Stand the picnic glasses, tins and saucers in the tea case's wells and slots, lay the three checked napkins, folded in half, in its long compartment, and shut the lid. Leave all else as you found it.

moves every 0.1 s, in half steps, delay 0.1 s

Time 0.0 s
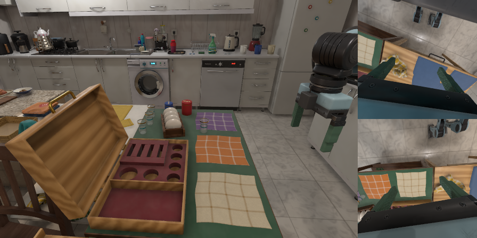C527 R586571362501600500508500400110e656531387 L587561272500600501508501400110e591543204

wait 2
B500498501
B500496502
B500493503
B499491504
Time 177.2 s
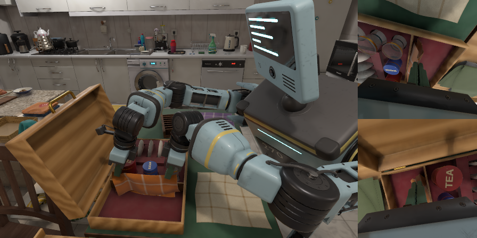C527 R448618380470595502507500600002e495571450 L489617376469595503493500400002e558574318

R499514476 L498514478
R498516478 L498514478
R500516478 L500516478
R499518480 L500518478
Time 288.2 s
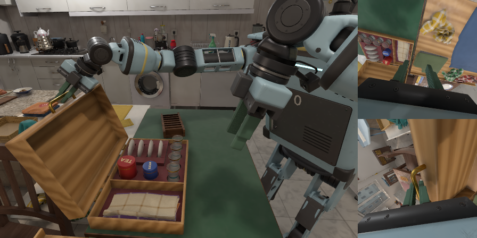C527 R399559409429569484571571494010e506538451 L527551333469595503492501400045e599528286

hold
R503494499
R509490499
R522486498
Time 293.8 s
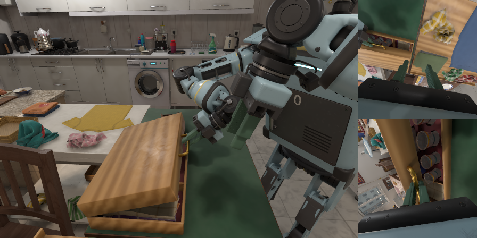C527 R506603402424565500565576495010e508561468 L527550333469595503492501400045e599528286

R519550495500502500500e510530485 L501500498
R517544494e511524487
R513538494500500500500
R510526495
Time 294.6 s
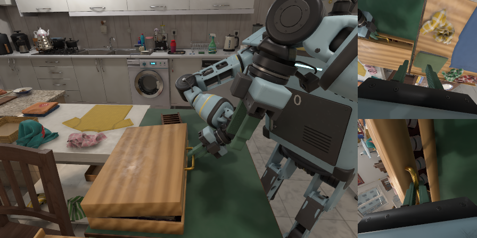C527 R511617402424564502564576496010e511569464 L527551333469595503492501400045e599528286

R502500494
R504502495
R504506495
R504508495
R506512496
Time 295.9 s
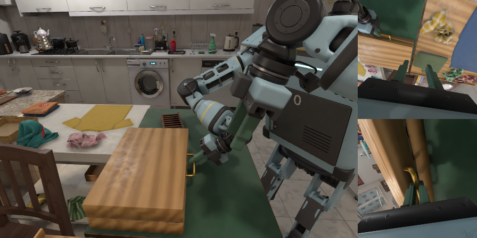C527 R512625402423564503564577496010e513574463 L527551333469595503492501400045e599528286

R504514495
R506516496
R506518496
R506520496
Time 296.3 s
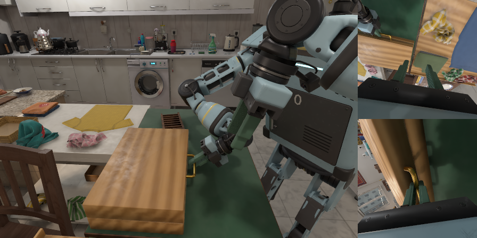C527 R512626402422562503562578495010e514575463 L527551333469595503492501400045e599528286

hold
hold
R508512497498500495516
R508506497
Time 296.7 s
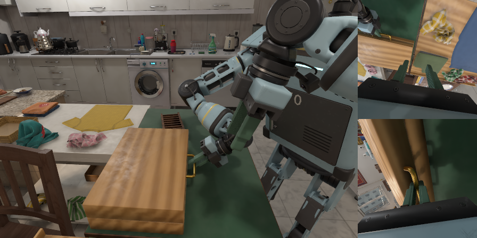C527 R512626402421562503562579495010e514575462 L527551333469595503492501400045e599528286

R510496497e497494497
R509486499 L502496501500500500500
R520484499501498498500e494484483
R527476496501498498503e479446454
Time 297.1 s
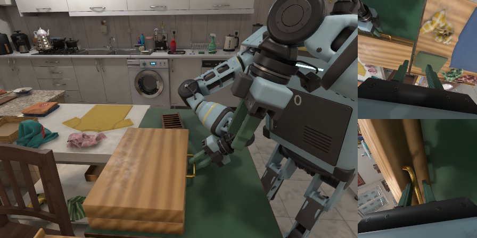C527 R514626401423563503563577495026e514575462 L527550333469595503492501400045e599528286

R533466493498500499500e473416432
R532460495499500497510e478412434
R529462496499500487500e484428464
R523460496498500478510e486434491
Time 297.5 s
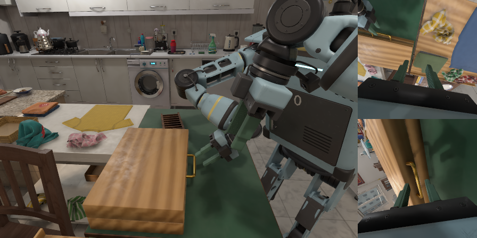C527 R520619400423564502564577495039e509561450 L527551333469595503492501400045e599528286

R517458494497500475500e487436506
R515456493497500473510e487436512
R518456492497498473500e488436515
R518454492497498473511e491436518
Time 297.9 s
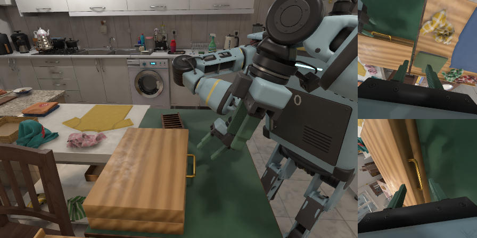C527 R525609399438578500578562494059e506546450 L527551333469595503492501400045e599528286

R515454493497500475500e494448526 L500498500
R515456493497500475507e495464530
R515462493497498475500
R515468495497498480500
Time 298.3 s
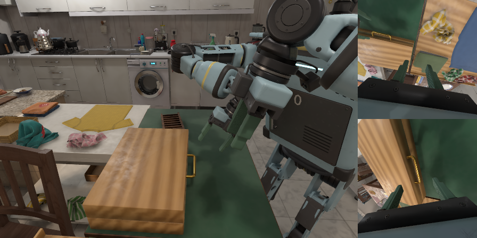C527 R528600398451587498587549493078e505535455 L527550333469595503492501400045e599528286

R508474497499500487500
R505484498499500491500
hold
R500498500500500500503
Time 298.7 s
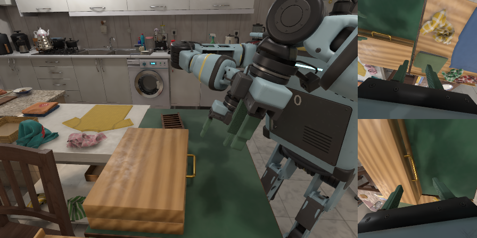C527 R531595397462592496592538493078e505533459 L527551333469595503492501400045e599528286

R500500500500500500500
hold
hold
R500502500
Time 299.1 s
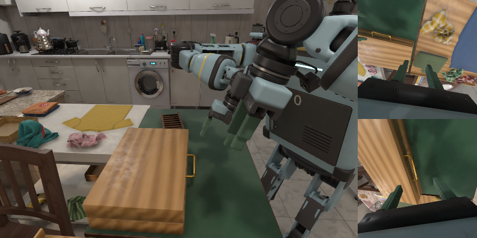C527 R531594397462592496592538493081e505533459 L527551333469595503492501400045e599528286

hold
hold
hold
hold
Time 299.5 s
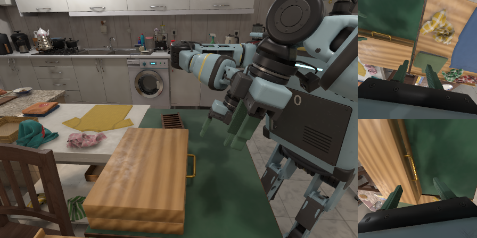C527 R531595397462592496592538493081e505533459 L527551333469595503492501400045e599528286

hold
hold
hold
hold
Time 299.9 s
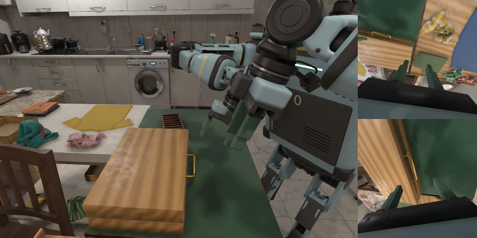C527 R531595397462592496592538493081e505533459 L527551333469595503492501400045e599528286

done
